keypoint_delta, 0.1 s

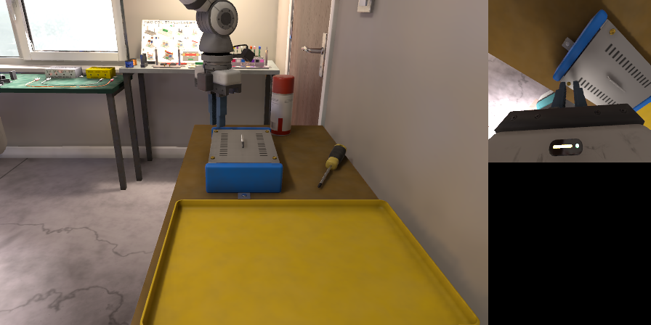R -59 245 776, -1 100 -1, 69 0 -72, 14. Camera 332, 1 41 91, 100 -2 0

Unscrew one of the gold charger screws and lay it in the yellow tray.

R496502499
